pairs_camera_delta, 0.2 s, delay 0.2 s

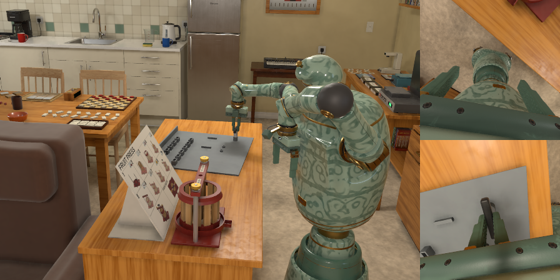R 138 -60 2348, -3 94 35, 97 11 -20, 13. L 253 91 1507, -1 94 35, -32 -33 89, 110. Base. Camera 832, 2 -94 -35

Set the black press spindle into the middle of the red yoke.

R: position x=+1 y=-4 z=-2 rotation rx=+0.1 ry=+0.1 rz=-0.2 grip=-12 | L: position x=+0 y=+0 z=+0 | base forward=+0 left=+0 turn_left=+0.0
